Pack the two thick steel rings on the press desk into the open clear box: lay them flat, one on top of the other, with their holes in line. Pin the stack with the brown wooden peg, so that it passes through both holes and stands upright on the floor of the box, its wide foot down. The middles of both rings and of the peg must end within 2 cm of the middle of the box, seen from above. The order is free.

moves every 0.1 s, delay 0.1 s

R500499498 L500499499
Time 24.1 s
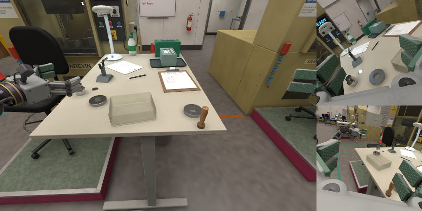C536 R574532308408507539539515591112e621621247 L419552366538509592589523461112e381621247

L500501501499500500500
L499505505496500501500
L499512512492500502500
L498520520487499503500
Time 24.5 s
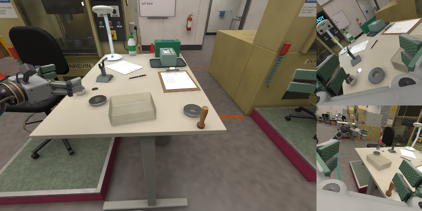C536 R574532308408507539539515591112e621621247 L418555369538515591589522460112e378618249

L498525525483499504500
L498525525482499504500
L498526525482499504500
L497525525482499504500
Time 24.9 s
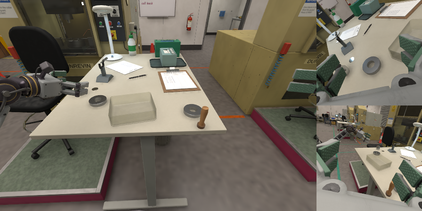C536 R574532308408507539539515591112e621621247 L418566380535540585588516456112e369605258

L497524524482500504500
L498522521483500504500
L499519519485499503500
L499515514488499503500
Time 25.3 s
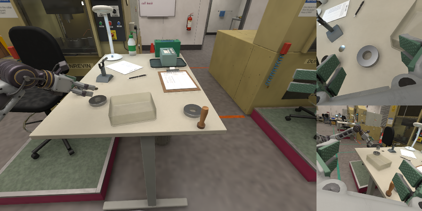C536 R574532308408507539539515591112e621621247 L417577391532562572588509453112e362586267

L499511510491500502500
L498510508493500501500
L498510509493499502500
L499512511491499502500e514509527
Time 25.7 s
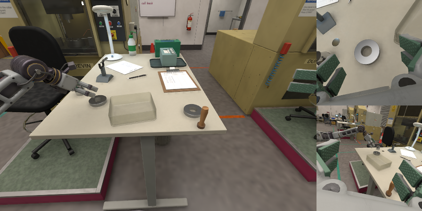C536 R574532307408507539539515591112e621621247 L416582396530571563588505453112e361578274

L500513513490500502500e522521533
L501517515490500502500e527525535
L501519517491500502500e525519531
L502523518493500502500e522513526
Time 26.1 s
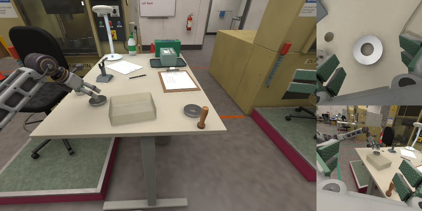C536 R574532307408507539539515591112e621621247 L416590403528581552588500453112e371587286

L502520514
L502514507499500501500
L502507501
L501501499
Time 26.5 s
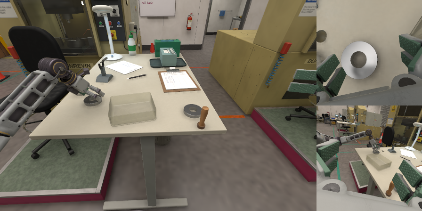C536 R574532307408507539539515591112e621621247 L416597407527583549588500452112e374589290

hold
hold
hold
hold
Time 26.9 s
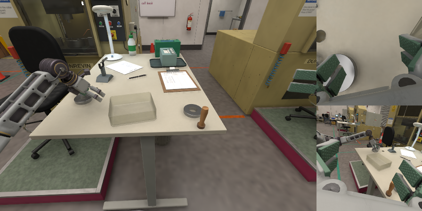C536 R574532307408507539539515591112e621621247 L416597408527583549588500452112e374589290

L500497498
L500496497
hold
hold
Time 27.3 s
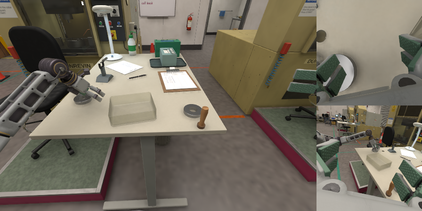C536 R574532307408507539539515591112e621621247 L416597407527583549588500452112e374589290

hold
R501499499 L499493499
L496488499
L485486501
L472488502
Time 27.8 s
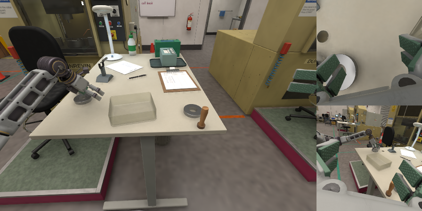C536 R574532307408507539539515591112e621621247 L415594407527583549588500452112e374587290

L460492504
L455498506
L462505507
L474510507
